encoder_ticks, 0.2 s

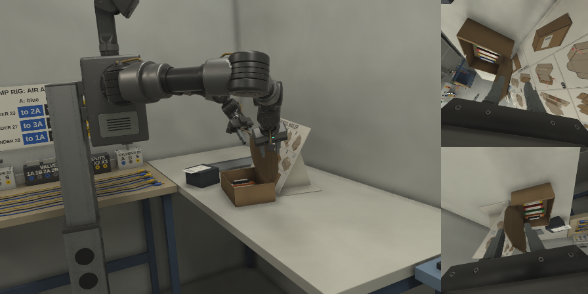R joints 94 48 -109 110 -34 1 70, 548 -167 224, 25 60 -76, -97 21 -15, 42. L joints 83 45 -101 74 -39 35 51, 628 250 185, 12 -73 -67, 98 18 -2, 42. Torso joints 874. Base. Camera 0 -1419 540, 28 94 -21, 95 -30 -7
3117,2590,805,3304,1664,2061,2850,42,2989,2560,897,2887,1609,2447,2626,42,874,0,0,2048

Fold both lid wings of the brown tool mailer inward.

3043,2585,824,3210,1733,2125,2856,42,2989,2559,897,2887,1609,2447,2627,42,874,0,0,2048
